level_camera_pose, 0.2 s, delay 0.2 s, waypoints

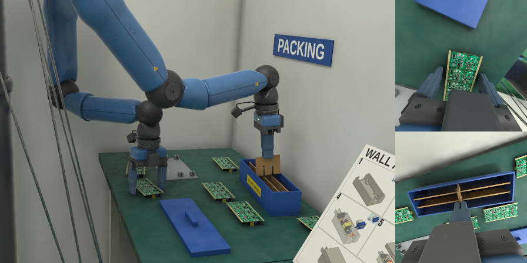R 225 379 1319, 11 99 2, 20 -1 -98, 2. L -123 494 1299, 0 100 0, -87 0 -49, 80. Base. Camera 511, 1 24 97, 100 -5 0
R556595580511599502520499402002 L469624575500600500413500451080 B500500500

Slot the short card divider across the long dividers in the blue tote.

R558600580500600499520499402000 L469624575500600500412500452080
